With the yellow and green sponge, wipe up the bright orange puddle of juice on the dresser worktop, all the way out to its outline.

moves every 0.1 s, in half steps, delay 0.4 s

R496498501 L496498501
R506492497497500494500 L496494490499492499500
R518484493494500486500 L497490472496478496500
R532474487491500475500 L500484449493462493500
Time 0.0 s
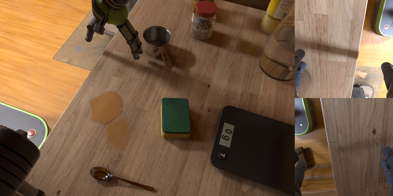C554 R445636284500600500594500465126t500425646i512574647m488574647e385549306 L483636387500600500406500535126t500575645i512426647m488426647e423549410

R538466487488500466500 L501478434489448492500
R532458487485500461500 L505474424486438489500
R518456493484500459500 L509470419484432487500
R494460503483500458500 L515468419483432486500
R470470513484500456500 L522466423480430486500
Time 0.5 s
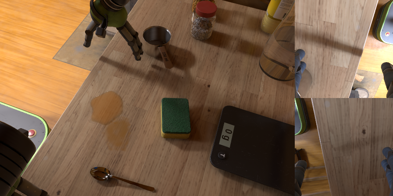C554 R449633282509600497593490465126t500425646i512574647m488574647e383552307 L484634382503600498402503521126t500575645i512426647m488426647e423550409

R446486520484500456500 L530468429480430483500
R430504526485500458500 L539470432480430483500
R428518528484500459500 L546474433480432483500
R435524526484500459500 L553476434480432483500
R446526520484500459500 L559480437480432480500
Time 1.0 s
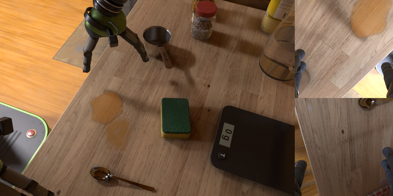C554 R451625282539591486585459468126t500425646i512574647m488574647e366565313 L488628365515598491405512471126t500575645i512426647m488426647e418554409

R454526519484500459500 L560482439480432480500
R465520513487500468500 L560484439477432480500
L559484440477432480500
R492502503497500492500 L556484440477432480500
L553486440477434480500
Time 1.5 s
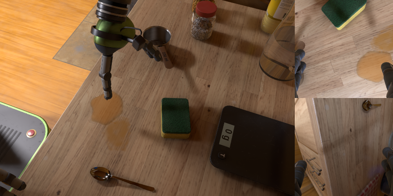C554 R437629287566571475567430475126t500425646i512574647m488574647e331576326 L501623349535593490438515423126t500575645i512426647m488426647e415555406

L548486446479440482500
L542488454481450485500
L528488469487464487500
L515492484
hold
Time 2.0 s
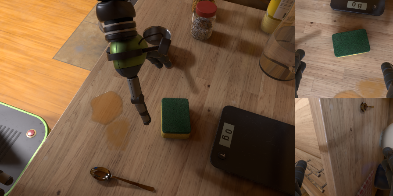C554 R435631288572564473560423478126t500425646i512574647m488574647e324576329 L512620337548587496479507402126t500575645i512426647m488426647e416552401

hold
L497498503
R499498501
hold
hold
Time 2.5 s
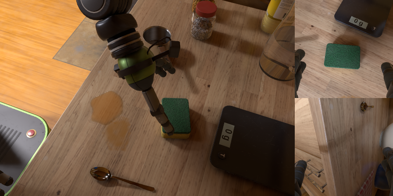C554 R435631288572564473560423478126t500425646i512574647m488574647e324576329 L517619332554584500500500400126t500575645i512426647m488426647e417548396

R497496503 L496496504
hold
L496496504
hold
hold
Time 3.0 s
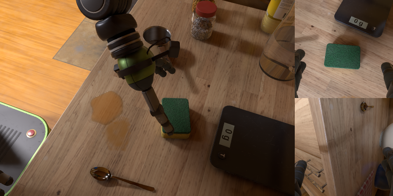C554 R435631288572564473560423478126t500425646i512574647m488574647e324576329 L517619332554584500499500400126t500575645i512426647m488426647e417549396

hold
R497498500 L496496501
Le500506500
Re503512500 Le499514501
Re503520500 L499496501e499522501
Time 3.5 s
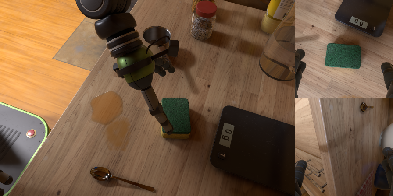C554 R435630288572564473560423478126t500425646i512574647m488574647e324576329 L517618332554584500499500400126t500575645i512426647m488426647e417549396

R499496501e504526499 L499496501e499530501
Re504532499 Le497536503
Re504538499 Le496544504
Re504544499 Le497548503
Re506548497 Le497552503
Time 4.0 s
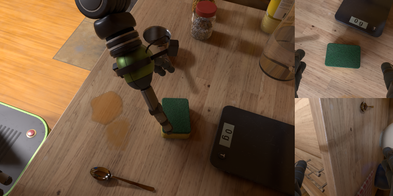C554 R435630288572564473560423478126t500425646i512574647m488574647e324578329 L517618332554584500499500400126t500575645i512426647m488426647e416551396

Re508550497 Le499552501
Re508552497 L499496501e500552500
Re510552496 Le500552500
Re513552496 Le501550499
Re513552496 Le503550497
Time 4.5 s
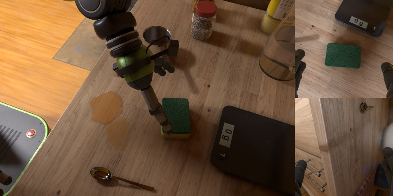C554 R435630288572564473560423478126t500425646i512574647m488574647e324588329 L517618332554584500499500400126t500575645i512426647m488426647e414564398

Re514552494 Le504548499
Re514552494 Le506548497
Re515550493 Le506544497
R499500501e514544494 L499498501e507538496
Re514536494 Le506532497
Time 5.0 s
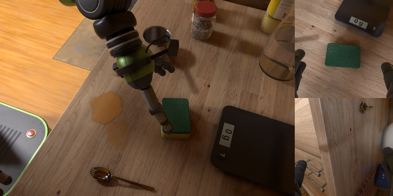C554 R435630288572564473560423478126t500425646i512574647m488574647e326600328 L517618332554584500499500400126t500575645i512426647m488426647e414575398

Re513530496 Le506524497
hold
Re508516497 L499500501e503512497
Le503508497
hold
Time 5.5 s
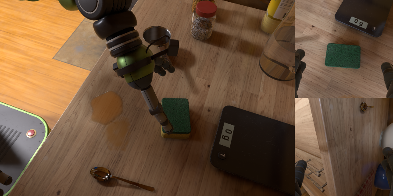C554 R435630288572564473560423478126t500425646i512574647m488574647e328609327 L517618332554584500499500400126t500575645i512426647m488426647e415584397

hold
hold
L499502501t500499500i500501500m500501500
L504518501t500498501i500502501m500502501
L511538503t500494502i500505502m500505502
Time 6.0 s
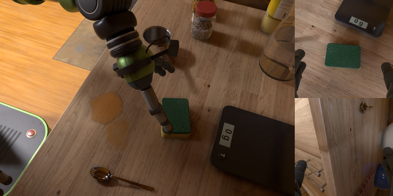C554 R435630288572564473560423478126t500425646i512574647m488574647e329611327 L517618332554584500499500400126t500575645i512426647m488426647e415586397

L520560503499498499500t500496500i500503500m500503500
L524570504t500498501i500502501m500502501
L523570503t500500499i500500499m500500499
L520562503t500493499i500507499m500507499
L513548501t500491499i500509499m500509499
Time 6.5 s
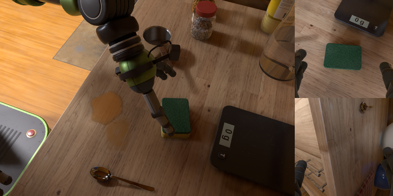C554 R435630288572564473560423478126t500425646i512574647m488574647e329611327 L518622332554584500499500400125t500572647i512429648m488429648e416585397

L507536501t500490499i500510499m500510499
L504520501t500490499i500510499m500510499
Lt500489500i500511500m500511500
Lt500496500i500501500m500501500
Lt500495500i500504500m500504500
